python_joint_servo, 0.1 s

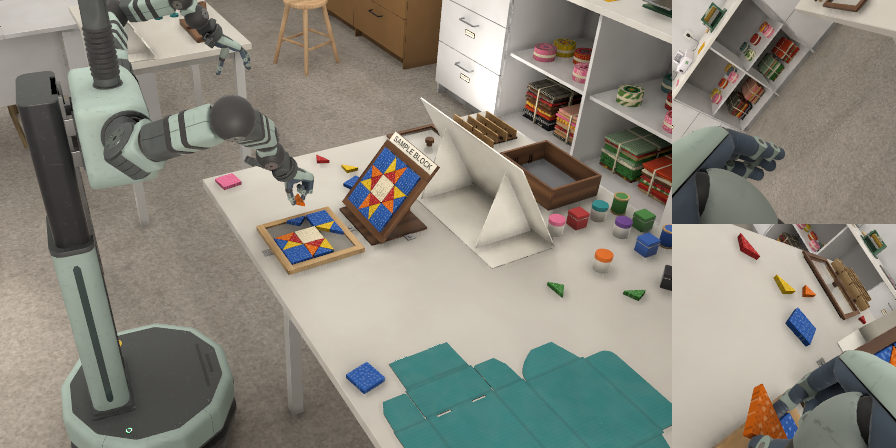R joints 132 42 31 127 25 18 -44, 463 -167 914, 0 1 -100, 91 42 0, 9, tips 13 23 104, 13 54 106, 5 37 56, -8 35 50. L joints 164 77 39 118 78 4 -45, 440 399 1051, -1 0 -100, -99 -17 1, 81, tips 13 10 103, 18 -89 104, 3 -89 105, -11 -90 102. Torso joints 722. Base. Camera 3 -1663 1929, 29 77 -57, 94 -35 0
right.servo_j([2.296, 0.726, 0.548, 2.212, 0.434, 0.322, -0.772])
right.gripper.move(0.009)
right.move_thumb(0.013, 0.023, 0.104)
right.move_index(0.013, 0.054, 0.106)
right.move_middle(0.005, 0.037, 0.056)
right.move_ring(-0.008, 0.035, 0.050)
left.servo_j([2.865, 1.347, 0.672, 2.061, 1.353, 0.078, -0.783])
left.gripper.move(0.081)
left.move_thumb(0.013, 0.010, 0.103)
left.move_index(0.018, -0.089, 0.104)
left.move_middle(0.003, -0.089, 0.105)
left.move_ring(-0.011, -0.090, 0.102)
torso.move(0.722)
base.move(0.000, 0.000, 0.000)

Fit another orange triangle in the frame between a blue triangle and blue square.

right.servo_j([2.313, 0.866, 0.464, 2.141, 0.369, 0.207, -1.017])
right.gripper.move(0.000)
right.move_thumb(0.014, 0.029, 0.103)
right.move_index(0.014, 0.049, 0.104)
right.move_middle(0.005, 0.037, 0.057)
left.servo_j([2.863, 1.345, 0.671, 2.059, 1.350, 0.079, -0.784])
